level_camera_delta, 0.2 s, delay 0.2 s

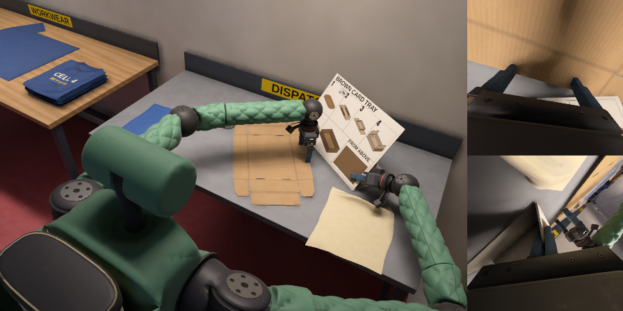R 489 1009 1052, -57 44 69, -80 -50 -34, 3. L 322 1031 1227, 1 100 -1, -9 1 100, 110. Base. Camera 1054, 1 65 76, 100 -2 0

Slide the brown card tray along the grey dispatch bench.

R502501500501500499497 L495504504502507501500 B500500500
